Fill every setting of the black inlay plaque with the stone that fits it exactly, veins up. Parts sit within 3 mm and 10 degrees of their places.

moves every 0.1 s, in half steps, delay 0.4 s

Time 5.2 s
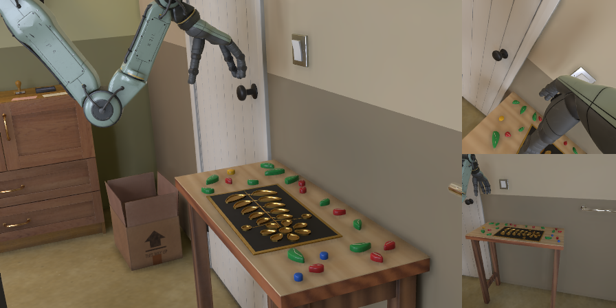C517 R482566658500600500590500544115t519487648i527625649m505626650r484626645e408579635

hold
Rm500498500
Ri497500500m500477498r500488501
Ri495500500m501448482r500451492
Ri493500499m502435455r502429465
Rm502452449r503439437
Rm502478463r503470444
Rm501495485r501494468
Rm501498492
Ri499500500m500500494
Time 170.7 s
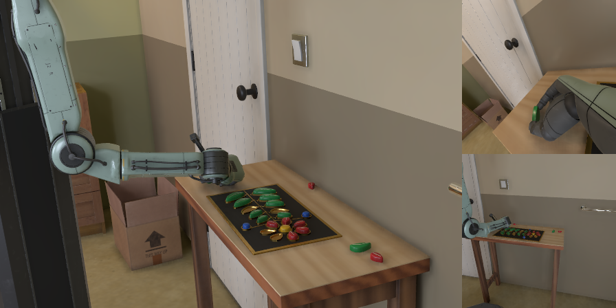C517 R475641655450556566580501560017t519531648i520582650m508553586r487549579e400592579

R500464498494500492500
R500472498484500488500
R500480500474500481500
R500488498465498473500
R502492499458498468500
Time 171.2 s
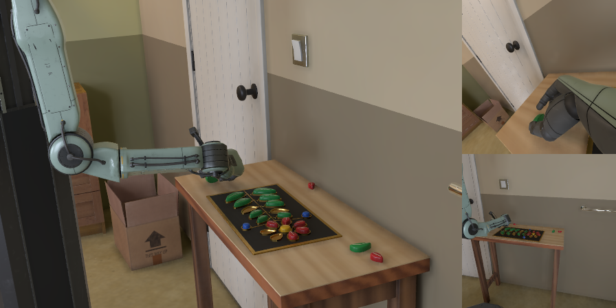C517 R475636655450557565580501560017t519531648i520582650m508553589r487549581e398593579

R502492499455500465500
R500494498455500465500
R500496498455500465500
R502496499458500468500
R500498498464500471500
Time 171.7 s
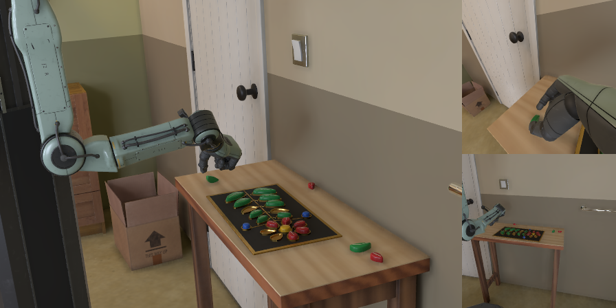C517 R476632654465582546580500561017t519531648i520582650m508553589r487549580e393593578

R500500500472500479500
R500498500484500488500
R502498499493500494500
R500500498497500497500
hold
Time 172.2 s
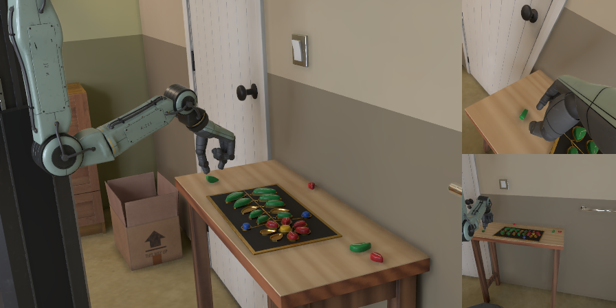C517 R477631651494599508580500560017t519531648i520582650m508553589r487549580e391593576

hold
R500500500500498500500t500499500i500501500
R500500502500494500500t500495500i499504500
R500498502500488500500t500494500i499505500
R497496503500474500500
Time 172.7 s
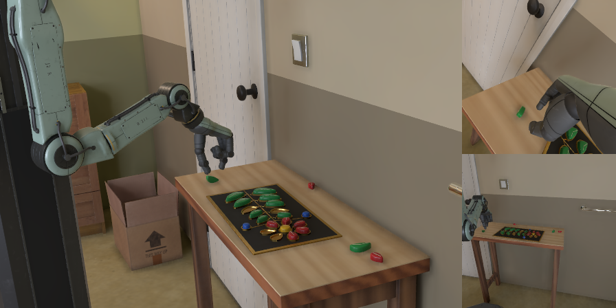C517 R478631651501600500580499560017t519531648i520582650m508553589r487549580e391593576

R495496505500462500500t500498500i500502500
R494496507500452502500
R494498507501442502500
R494498509502438500500
R492500508500438500500
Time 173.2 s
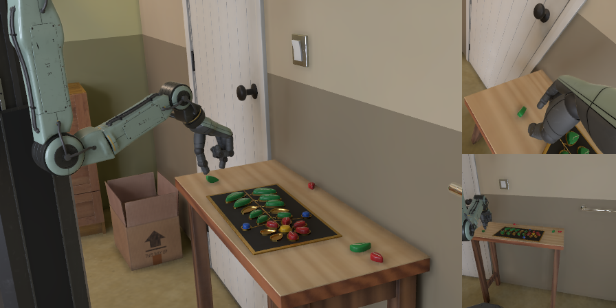C517 R477631651501600500573500569024t519526648i519586650m508553589r487549580e392593577

R492504506500440502500
R492506508500442502500
R494508507500448502500
R495510505500456502500
R495508503500470500500
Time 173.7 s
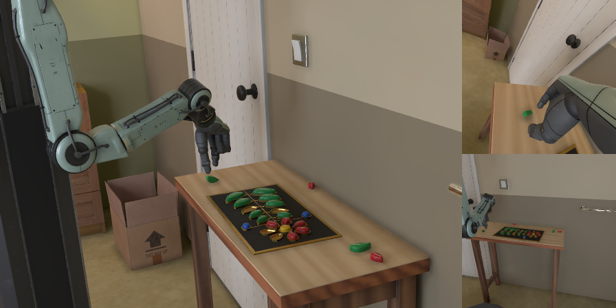C517 R476630653501600500532499595025t519525648i520586650m508553589r487549580e399592581

R497504503500484500500
R498500501500492502500
R500500500
hold
hold
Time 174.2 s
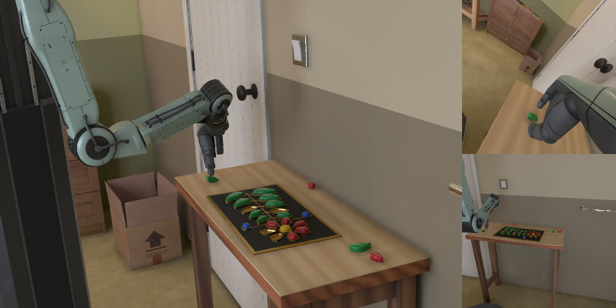C517 R474632655500600500482500598025t519525648i520586650m508553589r487549580e409591586

R500506500500502498500
R498514500
R498524500
R500530498
R500526498500502500500
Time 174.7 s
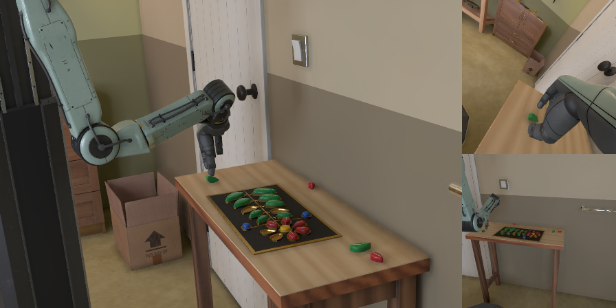C517 R474633656499600500479500598025t519525648i520586650m508553589r487549580e411591587

R500516500
R501508496
R504502493
R506498493
R506496493
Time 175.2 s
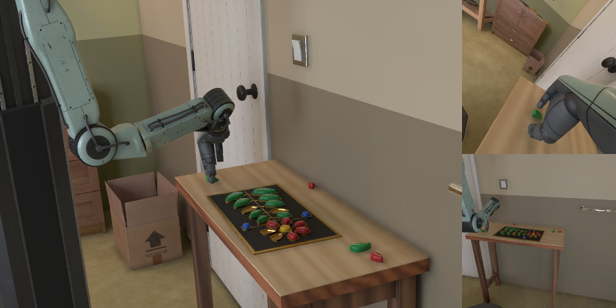C517 R474639655500600500480500598025t519525648i520586650m508553589r487549580e409591586

R503494495
R503496495
R503498495
R504498493
R504498493
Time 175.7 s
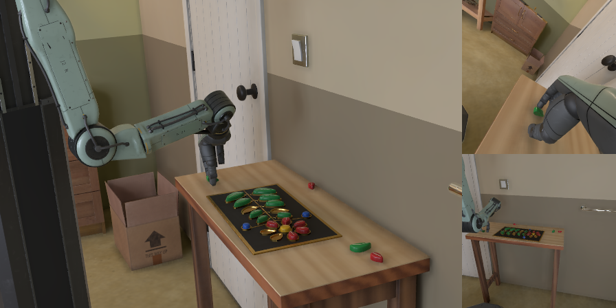C517 R475640654500600500480500598025t519525648i520586650m508553589r487549580e409591586

R504498493
R504500491
R506500491
R506500493
R503498495
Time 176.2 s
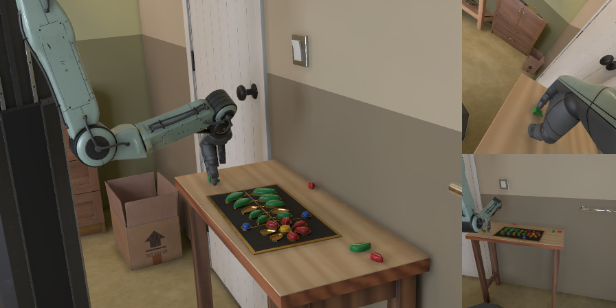C517 R476639652500600500480500598025t519525648i520586650m508553589r487549580e410591586

R501490496
R500480498
R500466498
R500456500
R500460500
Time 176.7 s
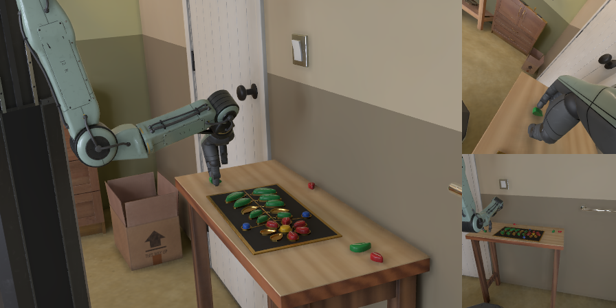C517 R477639650500600500480500598025t519525648i520586650m508553589r487549580e410591586

R500474500
R500488500
R500496500
hold
hold
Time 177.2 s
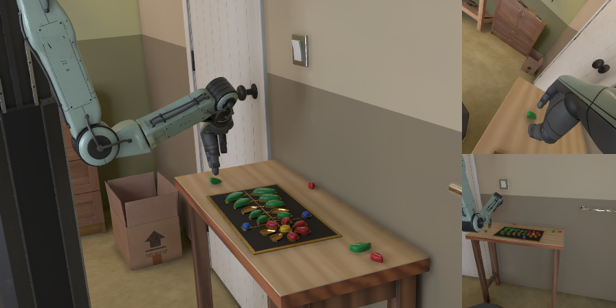C517 R477629650500600500480500598025t519525648i520586650m508553589r487549580e411591586

R498502501501496494500t500502500i500499500
R496504501503492486500t500505500i500495500
R491508502506484473500
R486512505511478462500t500504500i500495500
R483514504518472451500t500504500i500495500
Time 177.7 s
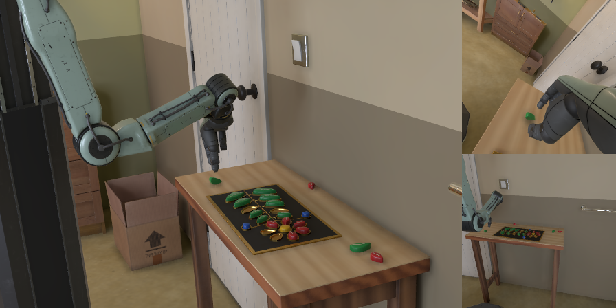C517 R477628650501600500480500598025t519525648i520586650m508553589r487549580e412591586

R483518502521470447500i500495500
R485518501522472452500t500504500
R490518500522476458500t500501500
R494512501517482471500t501505499i501494499m500500498r500500498
R496508501510490484500t500501500i500499500m500499500r500499500
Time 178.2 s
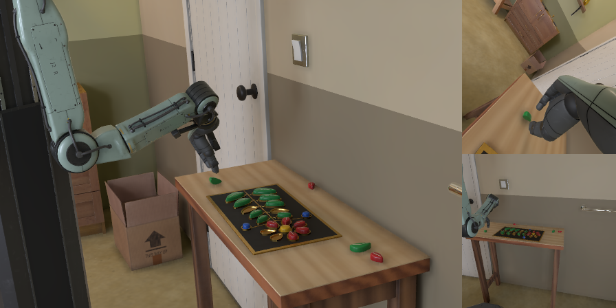C517 R475631651533593514460500592015t519532649i520580650m508553589r487549580e400592581

R498504500504496493500t500503499i500497499r500500499
Rt500499501i500503501m500500501r500500501
Ri500502500
hold
hold
